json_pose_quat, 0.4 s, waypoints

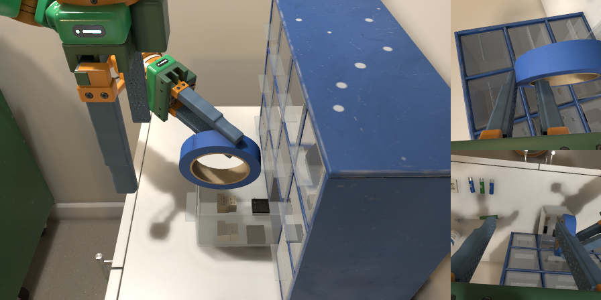R 362 -5 294, 0 0 -100, 0 100 0, 80. L 456 98 198, 74 -62 -26, -17 20 -96, 21. Camera 436 -254 526, 3 72 -70, 100 -3 2
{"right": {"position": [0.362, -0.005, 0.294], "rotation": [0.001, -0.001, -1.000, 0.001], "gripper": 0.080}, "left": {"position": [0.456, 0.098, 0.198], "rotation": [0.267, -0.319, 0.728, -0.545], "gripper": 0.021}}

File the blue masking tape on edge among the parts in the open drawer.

{"right": {"position": [0.362, -0.006, 0.294], "rotation": [0.000, -0.001, -1.000, 0.000]}, "left": {"position": [0.459, 0.106, 0.198], "rotation": [0.228, -0.379, 0.673, -0.593], "gripper": 0.000}}
